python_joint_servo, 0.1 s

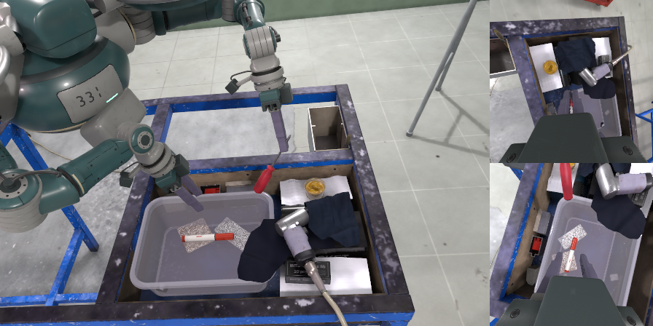R joints 76 13 -98 108 -120 69 -130, 291 60 171, 18 29 -94, 78 -63 -4, 34. L joints 81 67 -82 108 80 -70 77, 397 251 253, 33 -15 -93, 53 -79 31, 4. Torso joints 589. Camera 815 -241 850, -53 47 -70, 74 67 -11
right.servo_j([1.328, 0.218, -1.716, 1.881, -2.095, 1.197, -2.271])
right.gripper.move(0.034)
left.servo_j([1.413, 1.168, -1.432, 1.882, 1.400, -1.228, 1.348])
left.gripper.move(0.004)
torso.move(0.589)

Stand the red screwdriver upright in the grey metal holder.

right.servo_j([1.268, 0.106, -1.764, 1.701, -2.032, 1.254, -2.243])
left.servo_j([1.438, 1.219, -1.445, 2.003, 1.232, -1.291, 1.407])
left.gripper.move(0.000)
